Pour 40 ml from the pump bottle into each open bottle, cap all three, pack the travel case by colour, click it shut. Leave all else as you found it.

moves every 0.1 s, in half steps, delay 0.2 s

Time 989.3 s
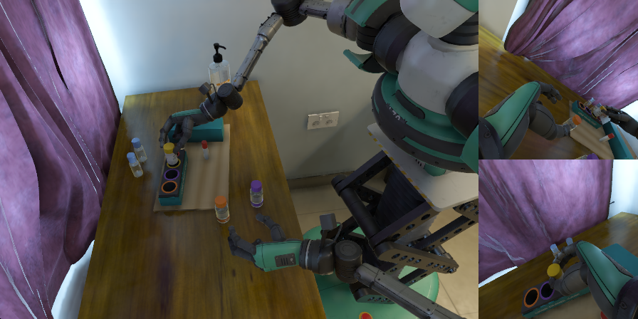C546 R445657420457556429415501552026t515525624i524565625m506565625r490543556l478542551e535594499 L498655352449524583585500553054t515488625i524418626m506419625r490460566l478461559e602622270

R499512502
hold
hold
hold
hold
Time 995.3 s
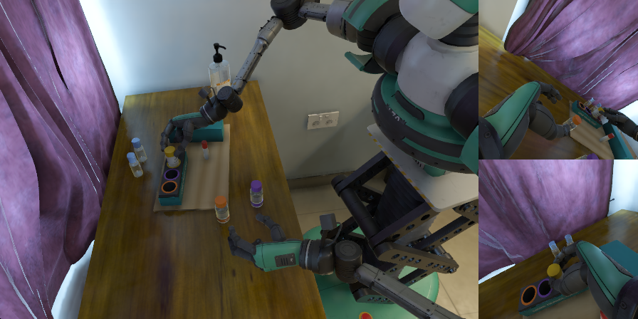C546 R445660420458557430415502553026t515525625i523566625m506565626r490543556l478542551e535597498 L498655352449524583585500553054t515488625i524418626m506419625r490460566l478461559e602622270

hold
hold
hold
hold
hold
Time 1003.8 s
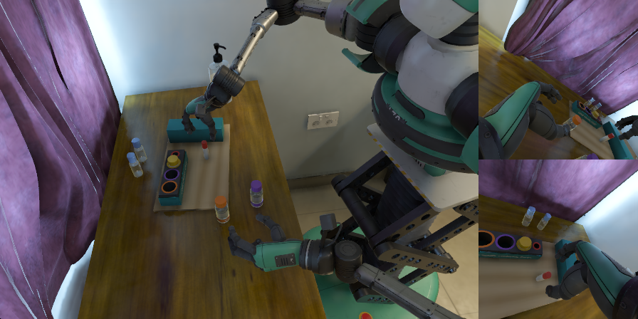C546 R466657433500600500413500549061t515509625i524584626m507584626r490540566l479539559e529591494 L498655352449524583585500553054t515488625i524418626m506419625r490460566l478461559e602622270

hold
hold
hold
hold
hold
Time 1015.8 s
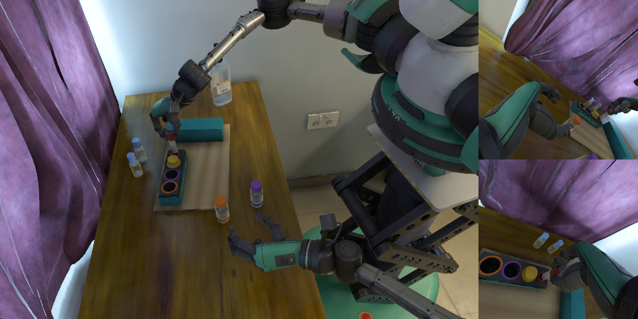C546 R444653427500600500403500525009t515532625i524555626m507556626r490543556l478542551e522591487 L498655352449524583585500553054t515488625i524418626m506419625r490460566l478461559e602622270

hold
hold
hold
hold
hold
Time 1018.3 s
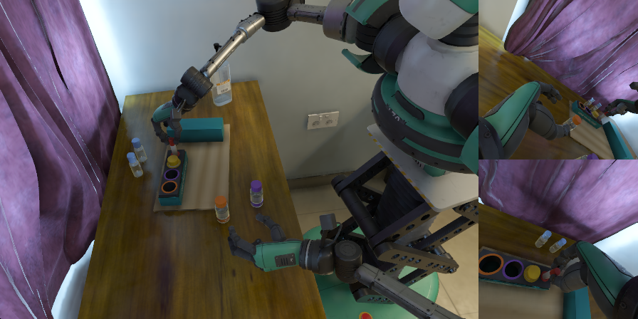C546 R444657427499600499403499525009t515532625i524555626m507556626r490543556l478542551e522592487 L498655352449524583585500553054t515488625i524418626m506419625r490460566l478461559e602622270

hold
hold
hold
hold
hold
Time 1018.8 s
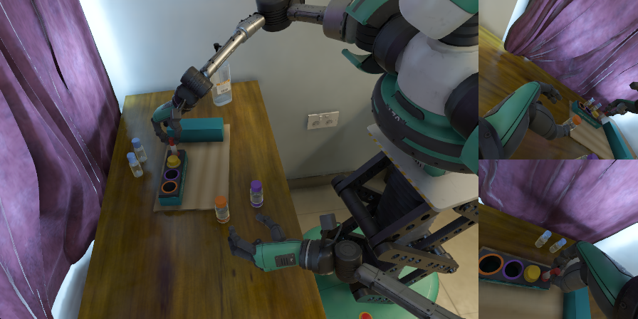C546 R444657427499600499403499525009t515532625i524555626m507556626r490543556l478542551e522592487 L498655352449524583585500553054t515488625i524418626m506419625r490460566l478461559e602622270

hold
hold
hold
hold
hold
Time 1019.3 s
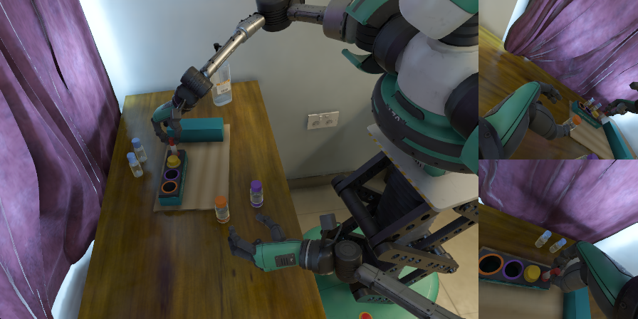C546 R444657427499600499403499525009t515532625i524555626m507556626r490543556l478542551e522592487 L498655352449524583585500553054t515488625i524418626m506419625r490460566l478461559e602622270

hold
hold
hold
hold
hold
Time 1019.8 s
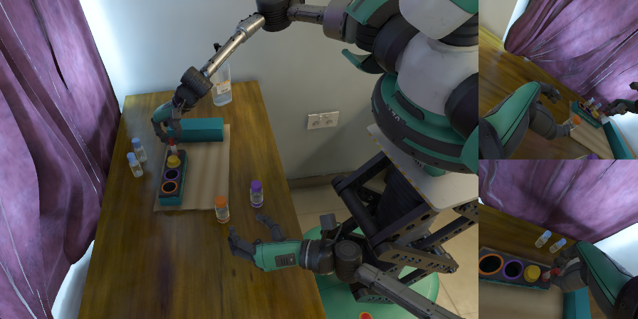C546 R444657427499600499403499525009t515532625i524555626m507556626r490543556l478542551e522592487 L498655352449524583585500553054t515488625i524418626m506419625r490460566l478461559e602622270

hold
hold
hold
hold
hold
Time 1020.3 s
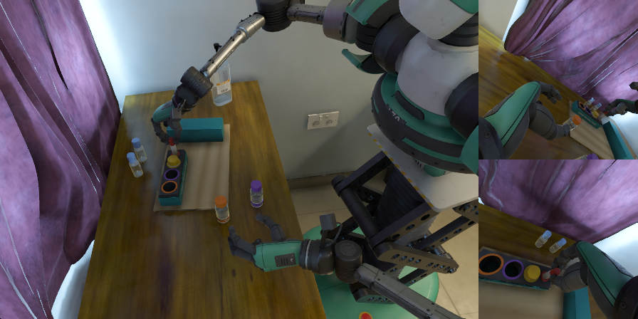C546 R444657427499600499403499525009t515532625i524555626m507556626r490543556l478542551e522592487 L498655352449524583585500553054t515488625i524418626m506419625r490460566l478461559e602622270

hold
hold
hold
hold
hold
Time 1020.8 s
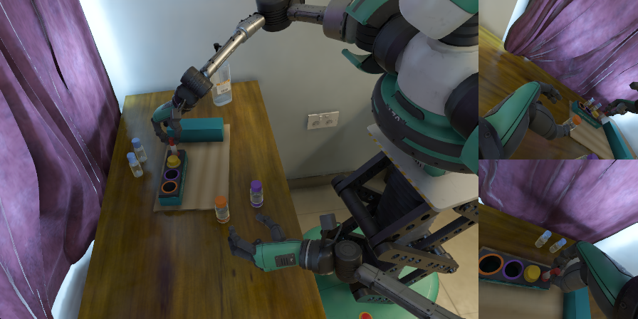C546 R444657427499600499403499525009t515532625i524555626m507556626r490543556l478542551e522592487 L498655352449524583585500553054t515488625i524418626m506419625r490460566l478461559e602622270

hold
hold
hold
hold
hold
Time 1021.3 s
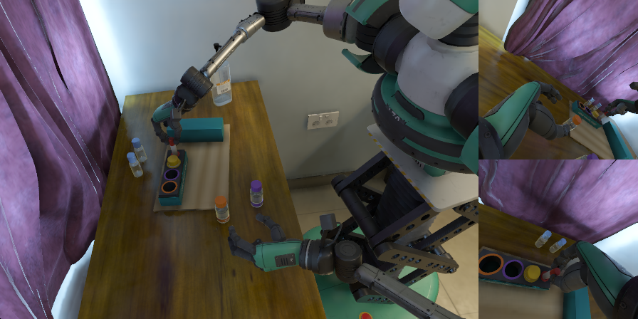C546 R444657427499600499403499525009t515532625i524555626m507556626r490543556l478542551e522592487 L498655352449524583585500553054t515488625i524418626m506419625r490460566l478461559e602622270

hold
hold
hold
hold
hold
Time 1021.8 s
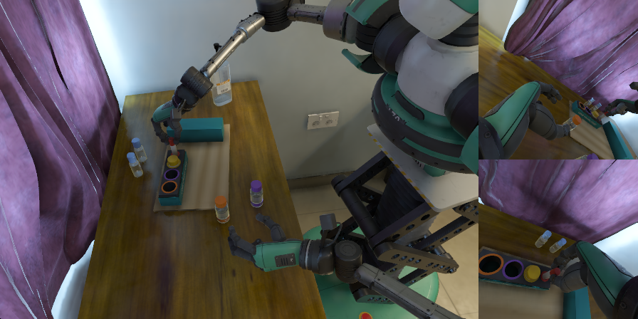C546 R444657427499600499403499525009t515532625i524555626m507556626r490543556l478542551e522592487 L498655352449524583585500553054t515488625i524418626m506419625r490460566l478461559e602622270

hold
hold
hold
hold
hold
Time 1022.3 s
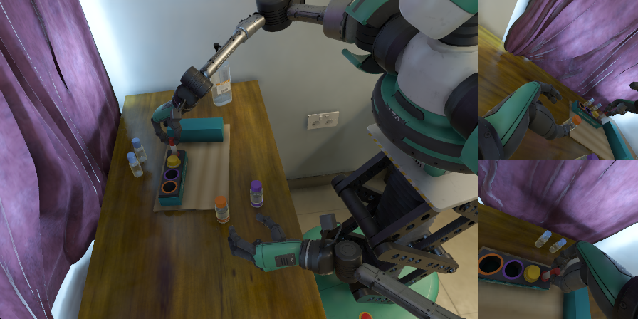C546 R444657427499600499403499525009t515532625i524555626m507556626r490543556l478542551e522592487 L498655352449524583585500553054t515488625i524418626m506419625r490460566l478461559e602622270

hold
hold
hold
hold
R500518500
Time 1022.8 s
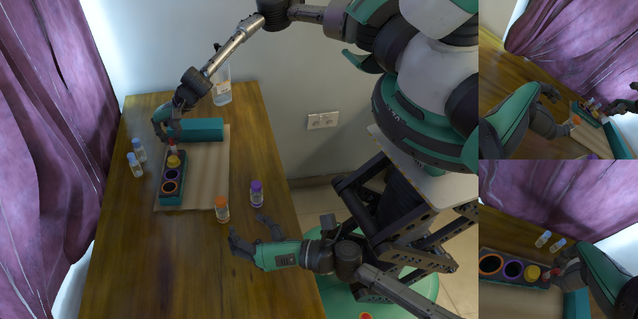C546 R444657427499600499403499525009t515532625i524555626m507556626r490543556l478542551e522592487 L498655352449524583585500553054t515488625i524418626m506419625r490460566l478461559e602622270

R500536500
R502540501
R500532500
R500518500
hold
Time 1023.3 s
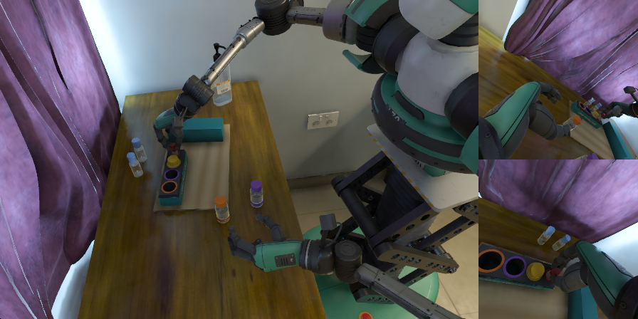C546 R444664427499600499403499525009t515532625i524555626m507556626r490543556l478542551e522594486 L498655352449524583585500553054t515488625i524418626m506419625r490460566l478461559e602622270

hold
hold
hold
hold
hold
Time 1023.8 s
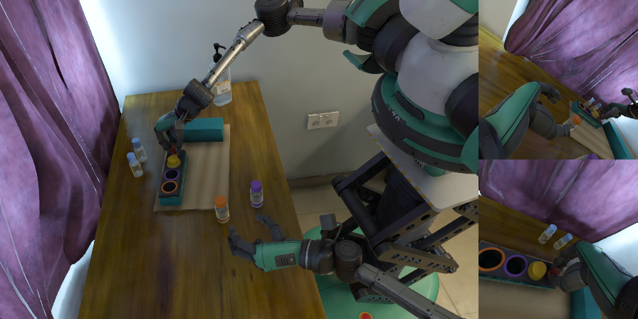C546 R444666427499600499403499525009t515532625i524555626m507556626r490543556l478542551e522595486 L498655352449524583585500553054t515488625i524418626m506419625r490460566l478461559e602622270

hold
hold
hold
hold
hold
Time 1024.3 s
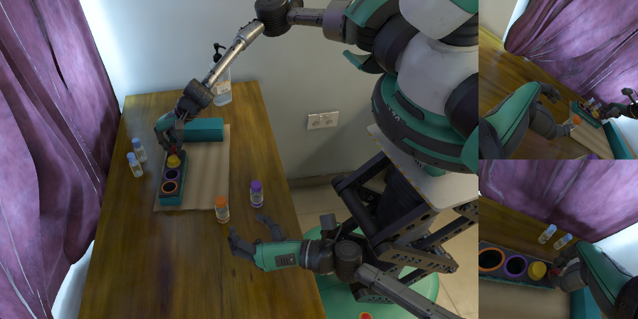C546 R444665427499600499403499525009t515532625i524555626m507556626r490543556l478542551e522595486 L498655352449524583585500553054t515488625i524418626m506419625r490460566l478461559e602622270

hold
hold
hold
hold
hold
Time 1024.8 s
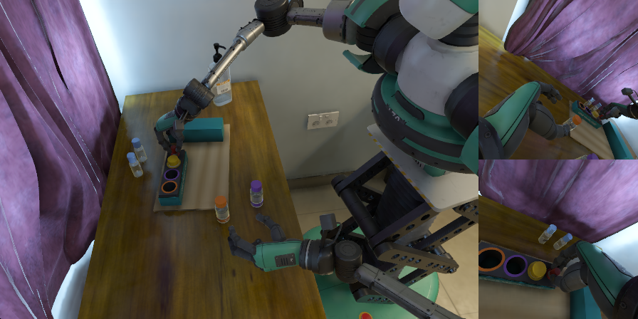C546 R444665427499600499403499525009t515532625i524555626m507556626r490543556l478542551e522595486 L498655352449524583585500553054t515488625i524418626m506419625r490460566l478461559e602622270

hold
hold
hold
hold
hold
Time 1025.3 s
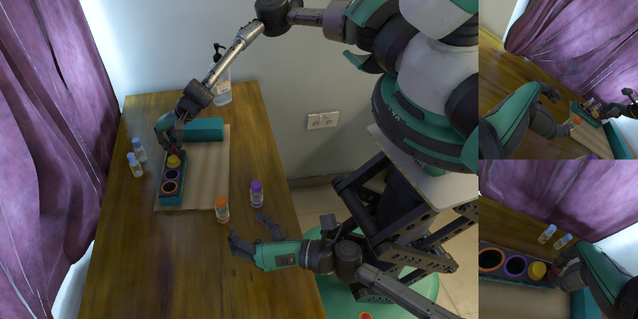C546 R444665427499600499403499525009t515532625i524555626m507556626r490543556l478542551e522595486 L498655352449524583585500553054t515488625i524418626m506419625r490460566l478461559e602622270

hold
hold
hold
hold
hold
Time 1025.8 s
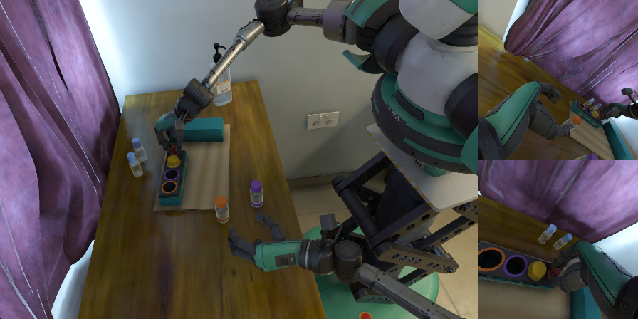C546 R444665427499600499403499525009t515532625i524555626m507556626r490543556l478542551e522595486 L498655352449524583585500553054t515488625i524418626m506419625r490460566l478461559e602622270

hold
hold
hold
hold
hold
